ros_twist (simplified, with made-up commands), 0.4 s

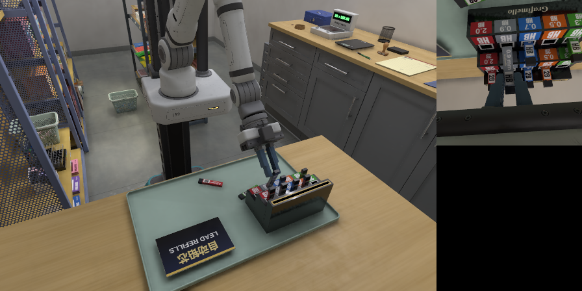R 644 101 985, 75 5 -66, -7 100 -1, 15. Base. Camera 1066 -228 1460, -73 30 -61, 36 93 2

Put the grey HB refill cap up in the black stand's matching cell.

twist: {linear: {x: 0.020, y: 0.004, z: -0.022}, angular: {x: 0.02, y: -0.03, z: -0.02}}
gripper: {position: 0.012}
cmd_vel: {linear: {x: 0.000, y: 0.000}, angular: {z: 0.000}}
